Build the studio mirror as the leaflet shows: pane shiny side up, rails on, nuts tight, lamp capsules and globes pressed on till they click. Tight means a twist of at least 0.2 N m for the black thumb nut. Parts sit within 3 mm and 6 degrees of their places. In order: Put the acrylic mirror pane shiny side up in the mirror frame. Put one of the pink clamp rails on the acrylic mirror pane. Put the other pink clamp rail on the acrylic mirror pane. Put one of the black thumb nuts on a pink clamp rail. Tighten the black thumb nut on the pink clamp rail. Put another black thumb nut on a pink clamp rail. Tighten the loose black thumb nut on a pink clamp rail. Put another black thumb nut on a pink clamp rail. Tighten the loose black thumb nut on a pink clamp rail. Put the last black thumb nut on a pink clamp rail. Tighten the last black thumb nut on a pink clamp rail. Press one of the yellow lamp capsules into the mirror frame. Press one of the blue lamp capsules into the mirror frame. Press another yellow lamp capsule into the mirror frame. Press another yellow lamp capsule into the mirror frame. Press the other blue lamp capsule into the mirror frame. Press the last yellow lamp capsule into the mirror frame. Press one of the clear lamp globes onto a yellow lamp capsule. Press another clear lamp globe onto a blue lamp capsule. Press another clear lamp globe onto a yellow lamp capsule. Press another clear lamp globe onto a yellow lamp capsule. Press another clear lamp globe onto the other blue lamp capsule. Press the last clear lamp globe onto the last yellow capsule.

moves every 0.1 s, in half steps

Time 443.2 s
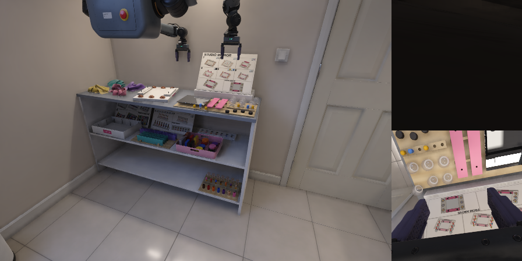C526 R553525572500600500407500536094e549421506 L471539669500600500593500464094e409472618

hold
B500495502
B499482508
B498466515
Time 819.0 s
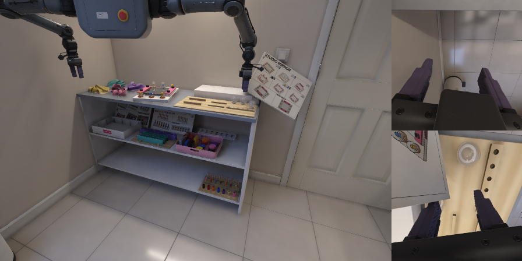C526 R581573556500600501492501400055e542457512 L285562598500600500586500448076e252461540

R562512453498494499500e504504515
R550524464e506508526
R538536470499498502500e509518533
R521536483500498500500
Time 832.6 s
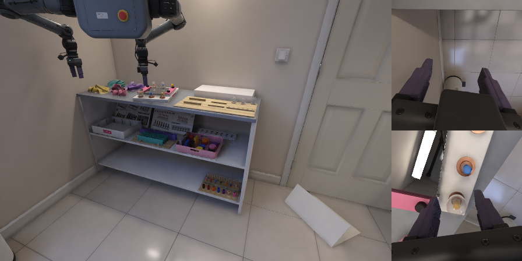C526 R408573596500600500526500404055e469468619 L284562597500600500586500448076e252461540

R606500506498526499500e608492478
R607500507498526499500e612490469
R609502505500526500500e615488458
R608502503500528500500e616484450
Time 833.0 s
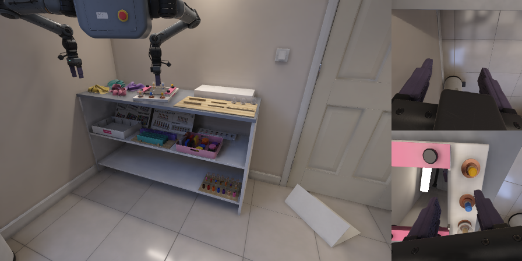C526 R432573597500600500506500400055e494466613 L284562598500600500586500448076e252461540

R609500501500528500500e614486436
R608500500500526500500e619506415
R607500497500526500500e611510402
R609502494500526500500e603508389
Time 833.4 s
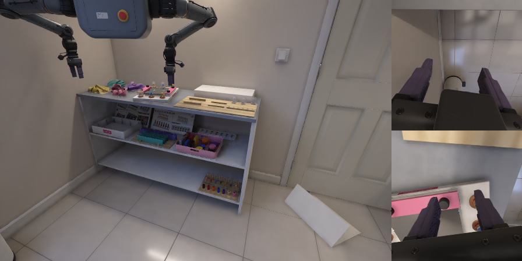C526 R456573598500600500486500401055e520466595 L284562597500600500586500448076e252461540

R609500494500528500500e589502384
R609500491498528499500e573490390
R607500490501526498500
R607500490501526498500
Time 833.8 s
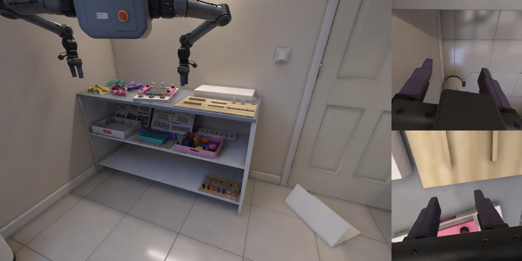C526 R477573596500600500468500405055e537464570 L285562597500600500586500448076e252461540

R608502485500528500500
R608500485500528500500
R606500484500528500500
R606500482500528500500
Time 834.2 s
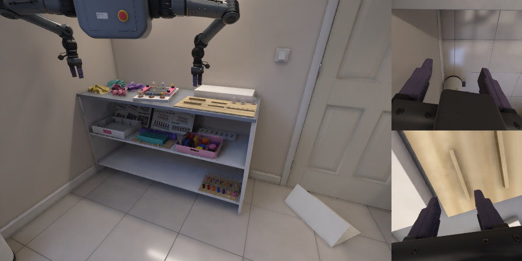C526 R504573593499600500446500416055e544463546 L284562597500600500586500448076e252461540

R605500479500526500500
R607500477501526498500
R605500476500526497500
R604500473498528499500e495500448
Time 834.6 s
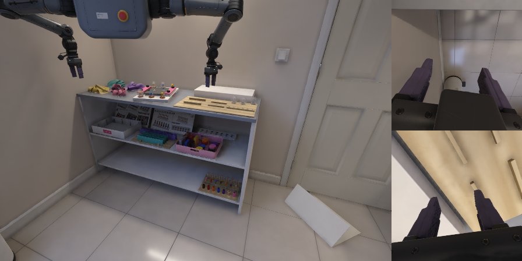C526 R527573588500600500430500428055e544462530 L284562597500600500586500448076e252461540

R603500472500528500500e495506452
R604502470500526500500e495502462
R603500468500526500500e495500469
R602500469501528498500e497500480
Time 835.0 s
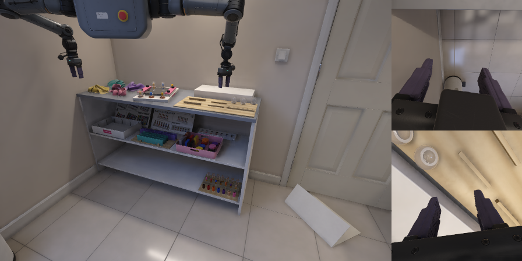C526 R551573582499600500417499444055e543462521 L284562597500600500586500448076e252461540

R600502465500526497500e498502489
R597500466500524500500
R587502471500524500500
R574508474501520498500
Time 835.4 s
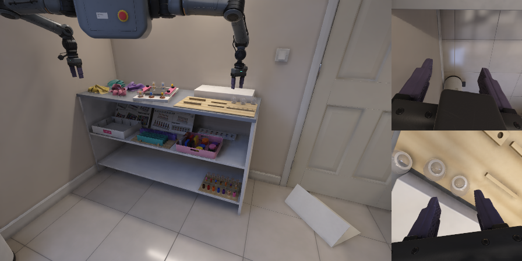C526 R572573575499600500408499461055e543462521 L285562597500600500586500448076e252461540

R561522479500516497500
R549534483498512499500
R527534492500508500500
R511526495
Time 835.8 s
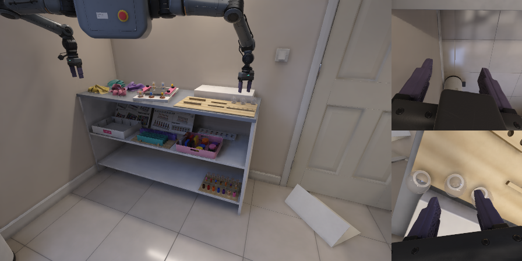C526 R582579571500600500404500470055e544463527 L284562598500600500586500448076e252461540

R501514498
hold
hold
R500500500
hold
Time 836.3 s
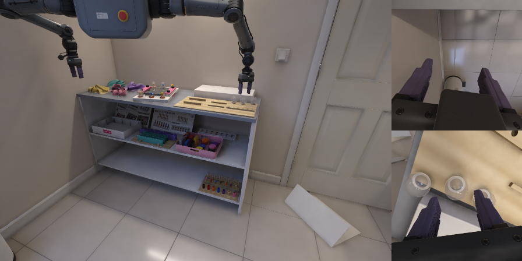C526 R583581571500600500404500471055e544463529 L284562597500600500586500448076e252461540

R501510498
R501528498e504494529
R500544500
R500556500
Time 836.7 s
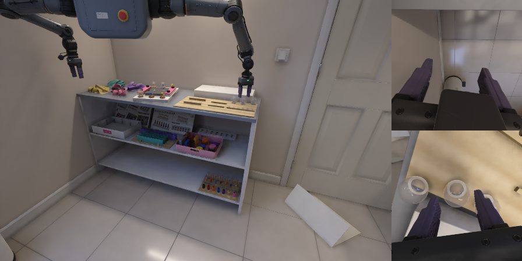C526 R583588571500600500404500471055e545463534 L284562597500600500586500448076e252461540

R500550500
R498536499
R501520498
R500508500
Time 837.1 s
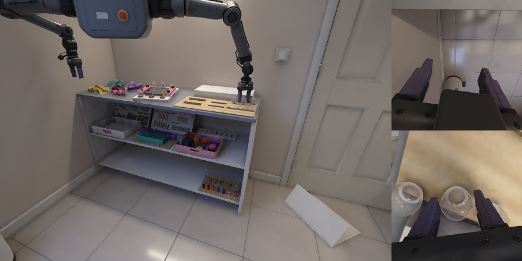C526 R583595571500600500404500471055e544466542 L284562597500600500586500448076e252461540

hold
R500500500
hold
R500500500500500500460
R500500500500500500460
R500500500500500500460
hold
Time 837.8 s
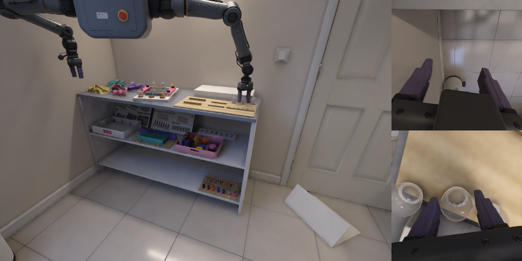C526 R583596571500600500404500471052e544466542 L284562597500600500586500448076e252461540

R500500500500500500460
R500500500500500500490
R500500500500500500490
R500500500500500500490
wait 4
R500480500
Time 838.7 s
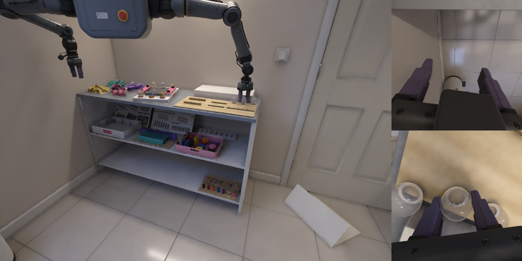C526 R582595571500600500404500471046e544466542 L284562597500600500586500448076e252461540

R500456500
R501434498
R496422499e500470441 Le501500498
R478424504
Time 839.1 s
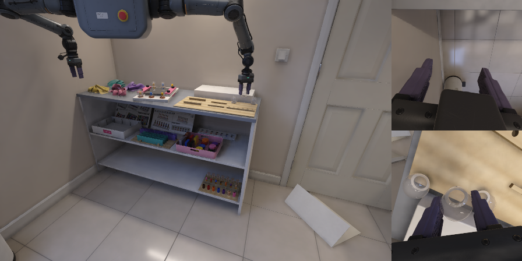C526 R582580571500600500404500471046e544461531 L284562597500600500586500448076e252461540

R458436507499502502500
R432464513500506500500
R414486515500506500500
R400498517499506502500
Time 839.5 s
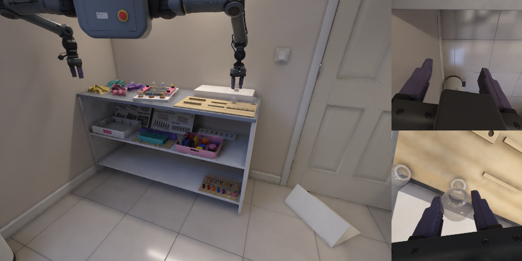C526 R569573573501600500404501474046e543456521 L284562597500600500586500448076e252461540

R395500517499508502500
R393500520500508500500e500506490
R393500523500508500500
R396500530502508501500
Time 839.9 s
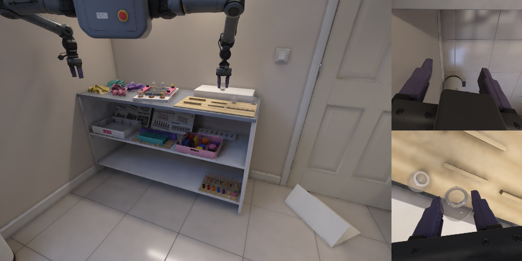C526 R542573578501600500402501480046e543457519 L284562597500600500586500448076e252461540

R397500532499508502500
R397500535499508502500
R398502541500508500500
R400502545500508500500
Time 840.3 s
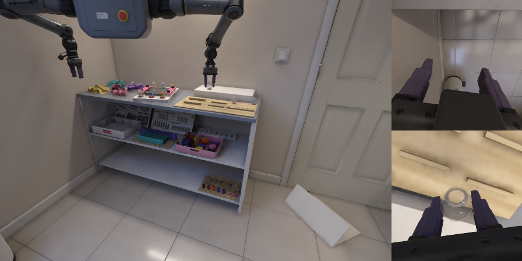C526 R520573586501600500401501487046e544459530 L284562597500600500586500448076e252461540

R404500550500508500500
R406498557502508501500
R408500558500508503500
R410500562499508502500e479518610
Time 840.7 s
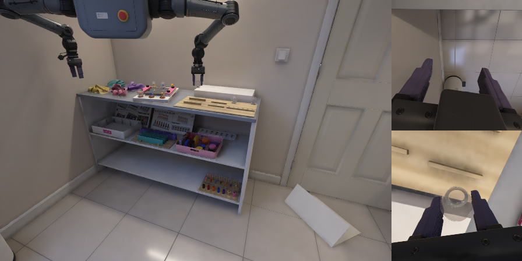C526 R499573598500600500400500493046e543464550 L284562597500600500586500448076e252461540

R414500567500508500500
R419498573500508500500
R421500571500508500500
R423500578500508500500
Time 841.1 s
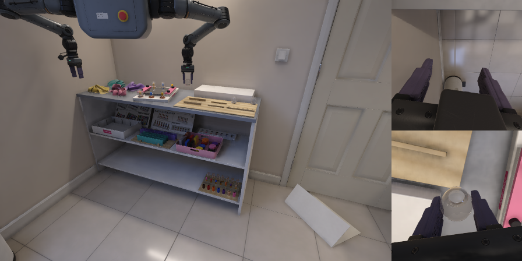C526 R481573614500600500400500499046e535468574 L284562597500600500586500448076e252462540

R426500580500508500500
R431500584500508500500
R435500586500508500500
R437500590500506500500e427504576
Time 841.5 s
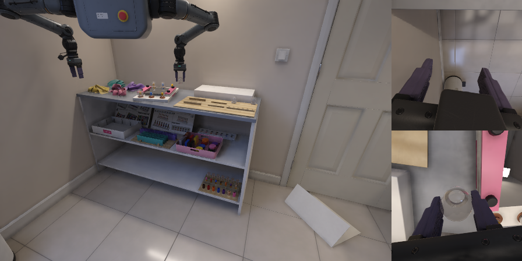C526 R465573632500600499400500505046e521471593 L285562597500600500586500448076e252462540

R441500591501506498500
R446498591503508500500
R450500585502508501500
R458500573502506501500
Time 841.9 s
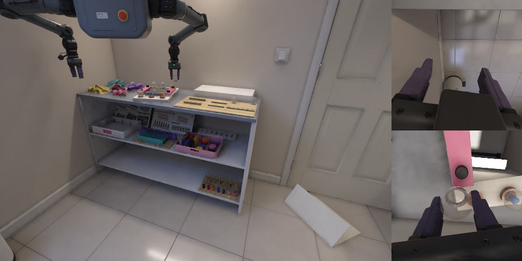C526 R453573652500600500401500511046e504473606 L284562597500600500586500448076e252461540

R465504561500504500500
R470514553500504500500
R475522546
R483524527
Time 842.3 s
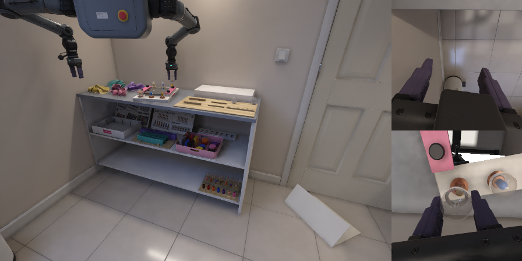C526 R447577662500600499401500513046e491475612 L284562597500600500586500448076e252461540

R492522514503502500500
R498514506
R500506500500500500500
hold
hold
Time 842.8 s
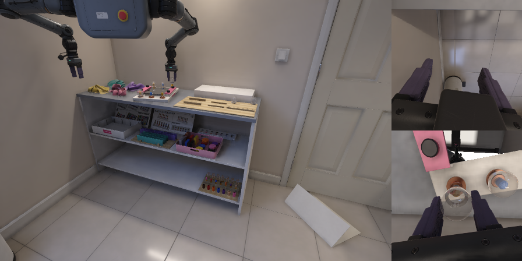C526 R447579663500600500401500513046e488477613 L284562597500600500586500448076e252461540

hold
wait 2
R502518501e489504505
R502536501
R500538500
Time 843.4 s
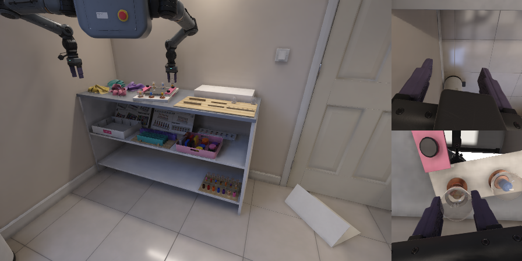C526 R447583663500600500401500513046e487479613 L284562597500600500586500448076e252461540

R500530500500498500500
R500520500500484500500
R500512500500470500500
R499506502500462500500
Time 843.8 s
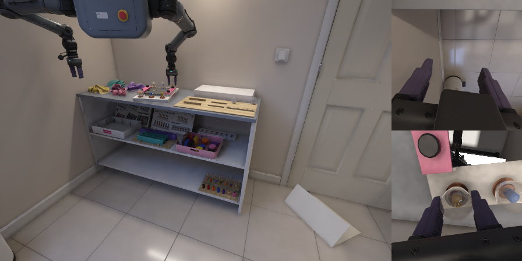C526 R447588663500600500400500505046e485481613 L284562597500600500586500448076e252461540

R499504502500462500500
R500504500500462500500
R501502498500464500500
R500500500500478500500
